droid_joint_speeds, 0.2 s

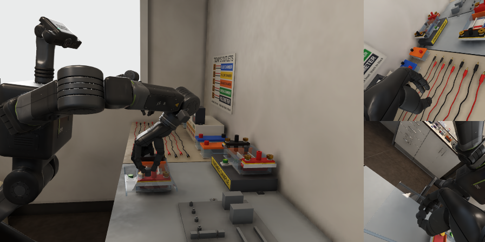R joints 122 46 -118 88 130 -111 -142, 412 -299 152, 0 0 -100, -100 -3 0, 14, tips 15 33 123, 25 62 125, 6 62 125, -10 42 56, -22 42 51. L joints 133 94 -107 109 103 -73 -14, 409 427 193, 0 0 -100, -87 50 0, 16, tips 15 -31 125, 24 -62 126, 6 -62 125, -10 -41 66, -21 -39 59. Torso joints 219. Base. Camera 405 -1056 442, 13 97 -19, 99 -13 3

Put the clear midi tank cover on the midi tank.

[-0.07, -0.49, 0.14, -0.03, 0.30, 0.22, 0.43, 1.00, 0.000, 0.000, 0.000, 0.000, 0.000, 0.000, 0.000, 0.000, 0.000, 0.000, 0.000, 0.000, 0.000, 0.000, 0.000, 0.02, 0.00, 0.02, 0.00, 0.01, -0.03, 0.01, 0.84, 0.000, 0.000, 0.000, 0.000, 0.000, 0.000, 0.000, 0.000, 0.000, 0.000, 0.000, 0.000, 0.000, 0.000, 0.000, -0.009, 0.000, 0.000, 0.00]
